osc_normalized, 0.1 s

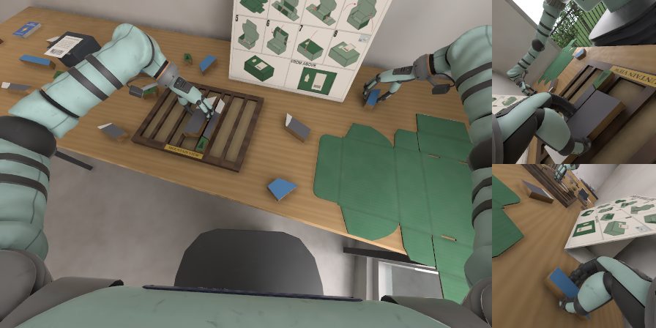R 646 -403 817, 0 0 -100, 49 87 0, 24, tips 13 20 105, 20 57 106, 5 58 105. L 534 168 838, 0 -5 -100, 25 97 -5, 41, tips 12 -13 104, 20 -67 105, 5 -67 105. Base. Camera 193 3 1240, 41 3 -91, 5 -100 -1

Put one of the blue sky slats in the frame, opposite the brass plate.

[0.000, 0.000, 0.000, 0.000, 0.000, 0.000, 0.83, 0.000, 0.028, -0.009, -0.003, -0.015, -0.004, 0.000, -0.017, -0.003, 0.003, 0.008, -0.002, 0.000, 0.000, 0.000, 0.35, 0.000, 0.000, 0.000, 0.000, 0.000, 0.000, 0.000, 0.000, 0.000, 0.000, 0.000, 0.000]
